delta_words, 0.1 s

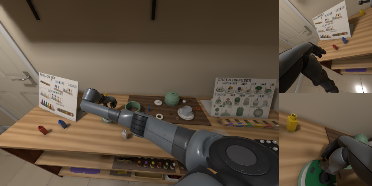R -223 545 513, 0 100 -1, 66 1 75, 15, tips 21 32 123, 25 60 124, 6 67 125, -14 43 56. L -548 320 72, -1 100 -1, 43 -1 -90, 96, tips 17 13 122, 29 -106 123, 6 -107 125, -18 -107 121. Base. Head -25 38. Camera 611, 0 62 79, 100 0 0

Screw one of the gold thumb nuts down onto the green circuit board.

R up 34 tipaway 0 open 1t500499500i500502500m500498500r500499502 L right 0 B500500500 E501500
